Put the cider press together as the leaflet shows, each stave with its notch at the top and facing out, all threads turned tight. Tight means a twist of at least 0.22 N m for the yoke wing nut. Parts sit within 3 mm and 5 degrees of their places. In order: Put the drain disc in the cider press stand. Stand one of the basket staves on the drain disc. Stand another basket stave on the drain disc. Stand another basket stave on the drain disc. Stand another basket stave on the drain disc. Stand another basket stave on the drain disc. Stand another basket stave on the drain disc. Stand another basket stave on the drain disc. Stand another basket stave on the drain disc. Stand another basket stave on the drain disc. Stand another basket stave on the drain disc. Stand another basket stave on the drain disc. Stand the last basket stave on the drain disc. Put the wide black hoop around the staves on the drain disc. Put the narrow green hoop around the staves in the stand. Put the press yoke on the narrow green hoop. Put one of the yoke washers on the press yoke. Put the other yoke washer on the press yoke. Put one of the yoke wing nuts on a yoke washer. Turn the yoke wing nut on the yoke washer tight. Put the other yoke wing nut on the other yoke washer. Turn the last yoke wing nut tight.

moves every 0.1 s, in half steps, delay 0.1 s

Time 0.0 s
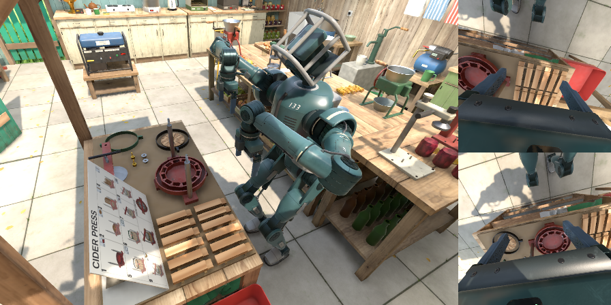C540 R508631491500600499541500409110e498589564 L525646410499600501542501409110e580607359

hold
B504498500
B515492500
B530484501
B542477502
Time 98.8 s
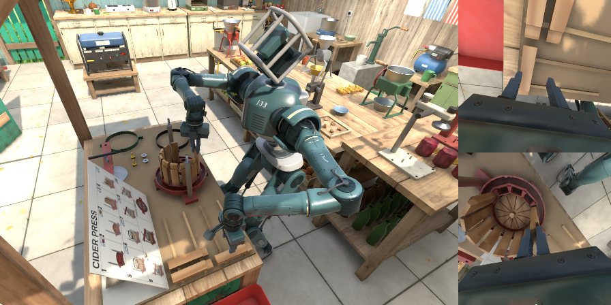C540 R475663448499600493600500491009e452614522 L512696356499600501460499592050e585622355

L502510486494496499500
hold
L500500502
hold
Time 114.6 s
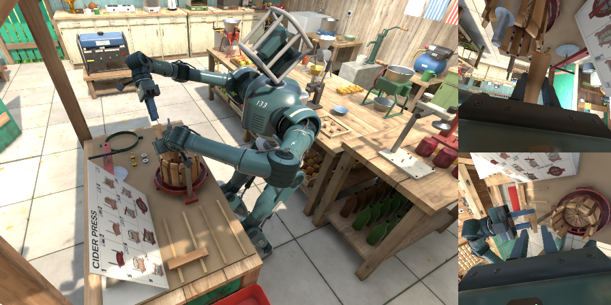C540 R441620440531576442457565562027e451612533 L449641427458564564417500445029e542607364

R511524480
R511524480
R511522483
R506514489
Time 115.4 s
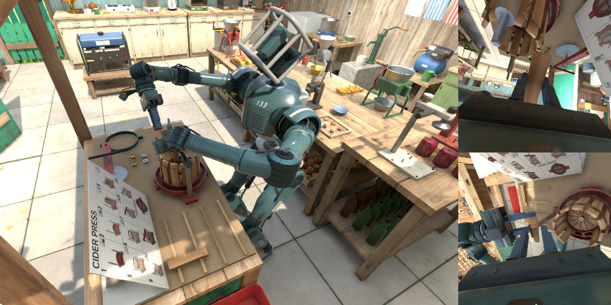C540 R444626435531576442457565562027e450615531 L449641427458564564417500445029e542607364

hold
hold
hold
hold
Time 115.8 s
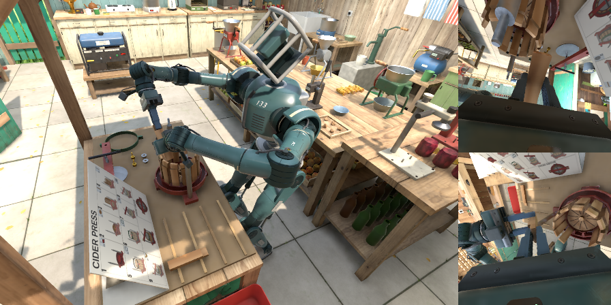C540 R444626436531576442457565563009e450615531 L449641427458564564417500445029e542607364

hold
hold
L500502500498500500510
L500502500498500500509
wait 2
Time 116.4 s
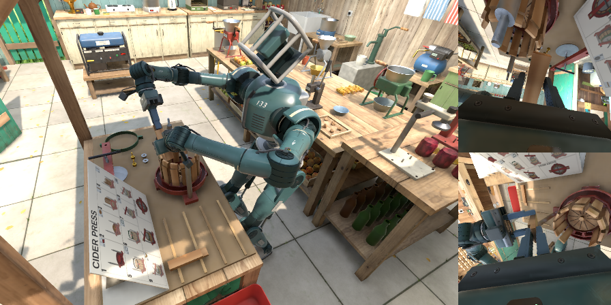C540 R444625435531576442457565562009e450615531 L449641427458565563417500445038e542607364

R500500502500498500500 L503496496
R499500504502496502500 L508488489
R504502515507490507500 L514488474495508505512
R509504530516476517500 L520494450485524518500e524504488
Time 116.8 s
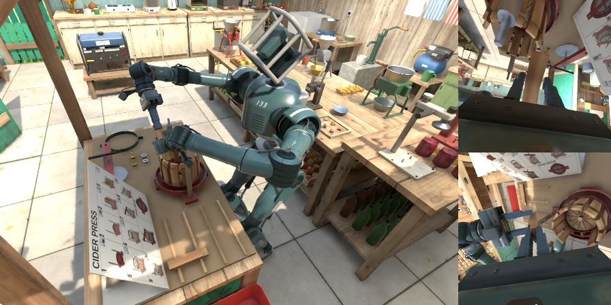C540 R444626438531579447451561562009e451614531 L451640423459565563414496448046e544607363

R519512549526460526500 L522514426473540530500
R532522566531446533500 L522542412464554539500
R547538572529436537500 L521566404457560542500
R560556568527428535500 L520578400453560539500
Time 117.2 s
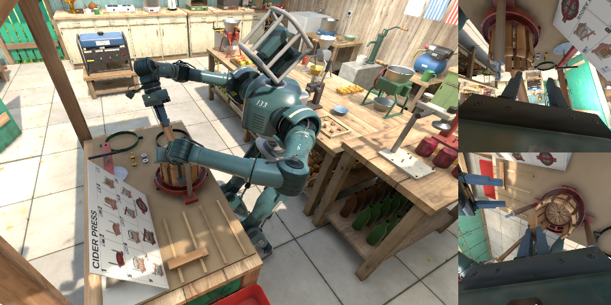C540 R452632451524594477416532544009e451610531 L456649404463572559408461490050e550613360

R568570555521424532500 L522584398452558535500
R571580539514424527500 L522586398453556529500
R565580524507430521500 L524584399452552523500
R559576513501436518500 L526582401451550519500
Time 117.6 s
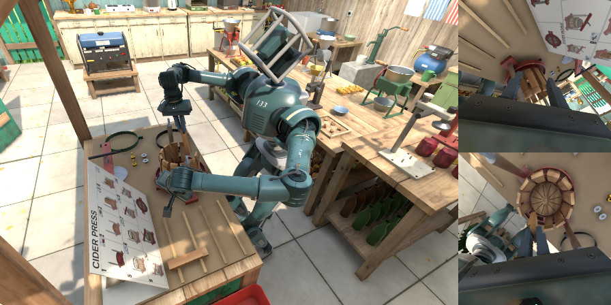C540 R465647458513599495401513501009e450614532 L460665384469582548421449535050e553619358

R548568505498444516500 L530582399449548512500
R538562500494450513500 L534580400448544508500
R527548496493460509500 L537576407449540502500e515504496
R517532497493474505500 L538572413448536498500e513500496
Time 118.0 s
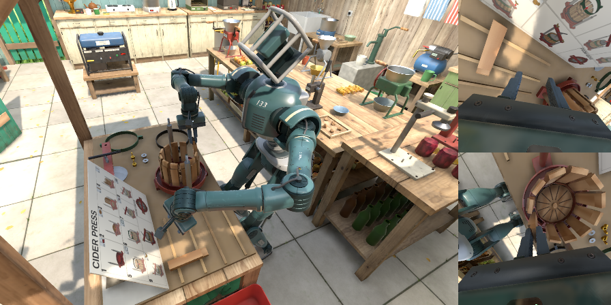C540 R474662459503600495408501462009e450620532 L468685361476595520445470578050e555622357

R506516499495486503500 L532564428452530495500e504502499
L525556447457524491500e496500501
L516544464467516491500
L509524481479508495500
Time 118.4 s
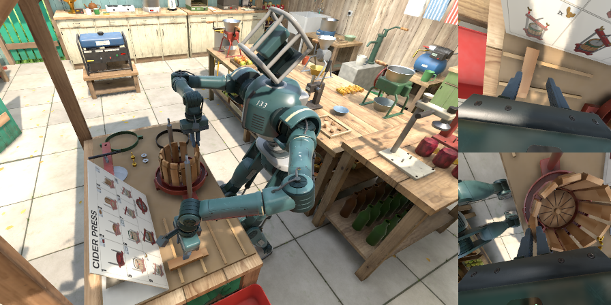C540 R474663459502600493409499458009e450622532 L473695351483598497457495590050e555622357

L505514493488504498500
L502506498496502499500
L500502500
hold
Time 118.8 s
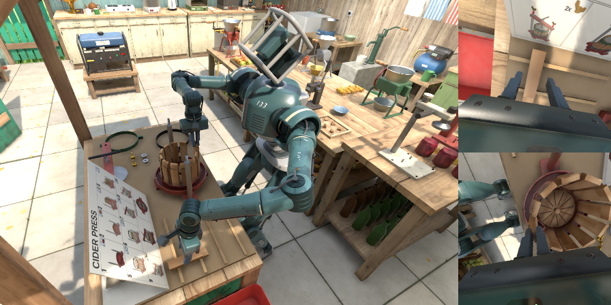C540 R474663459502600493409499458009e450622532 L473697350484598492459500591050e555622357

hold
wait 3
R500502500 L500508500
R500506500502500500500 L500516500
R500510498 L498530498
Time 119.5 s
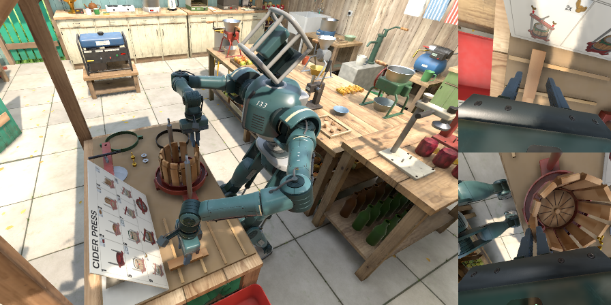C540 R474663459502600494409499458009e450622532 L473698350484598493459500591050e555623357

R498512498 L496540497
R498514500 L496540499
R500514502 L498532500500500500470
R502510500 L498518500
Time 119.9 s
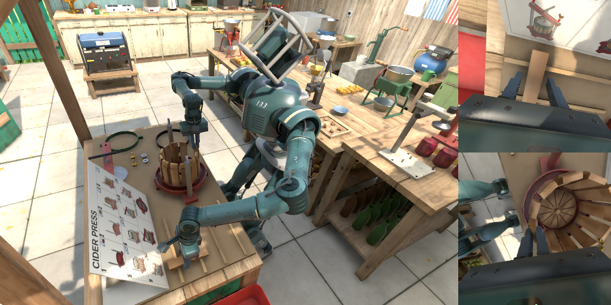C540 R474666458502600494409499458009e450623532 L473706350484598493459500591050e552627358

L500508498
hold
R500500500 L500500500
hold
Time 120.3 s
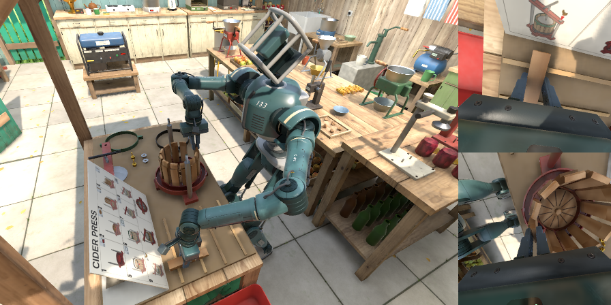C540 R474667458502600494409499458009e450623532 L472707350484598493459500591029e552627358

hold
R500504500 L500490500
R500510500 L500478502500498500500
R500516500 L496458512506488503500
R500518500500500500510 L492442527513474508500
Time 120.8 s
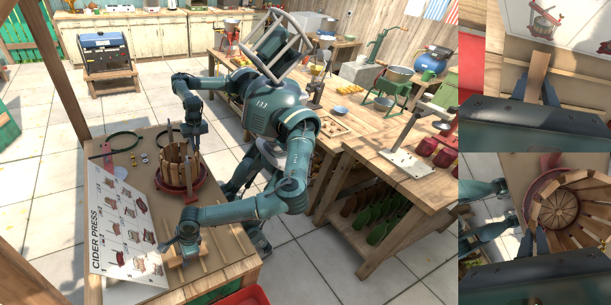C540 R474669458502600494409499458009e450625532 L472703351483598494456498590029e553625357

R500514500 L483432554524450514500
R500508500 L475430579534430517500
L469430594542418517500
L466428600550414516500e506480499
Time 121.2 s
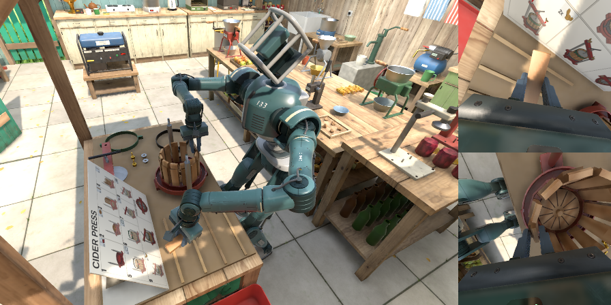C540 R474671458502600494409499458019e450626532 L467688366472596506422474557029e557622356

R500494500 L466428598554416515500
R498484500498502500500 L467426594557418513500
R494464489495510495500 L469428584558422507500
R486446475490522488508 L470432574558428505500
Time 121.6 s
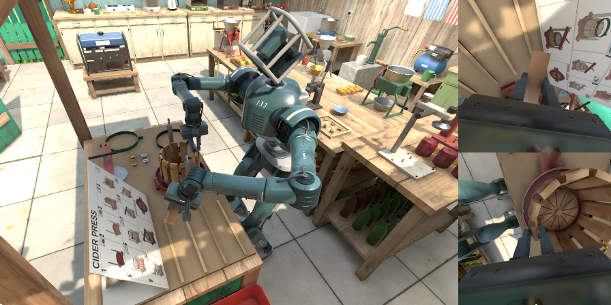C540 R473665457504600491407501463019e450624532 L459670388453585523412457481029e558618356

R470438449481540479500 L472440562556436503500
R455440424474554472500 L478448549554444502500
R444442406473560467500 L482460536546454501500
R441442400473562463500 L488470522536466500500e506494499
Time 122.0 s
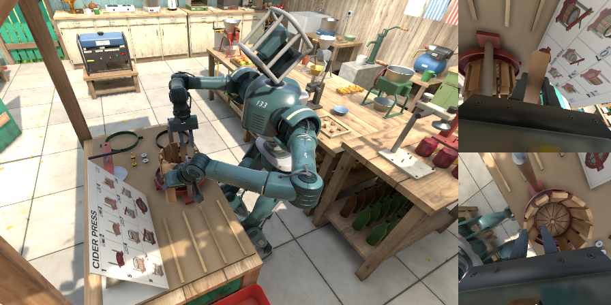C540 R464654443516595472401515495027e450623530 L455661397442575532427469439029e559618356

R441444402475562464500 L494484511522480499500
R444446408477558464500 L497494504510492500500
R451450415479554464500
R457456424481550467500
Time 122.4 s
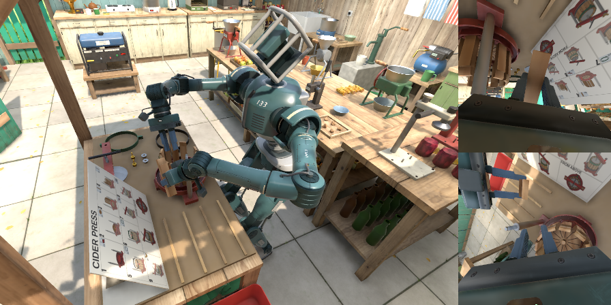C540 R453642423524582449415544530027e451623521 L454659398440572534433477430029e559617356

R469468440484540473500
R480480458489530480500
R491490478494516489500
R497496491497506495500
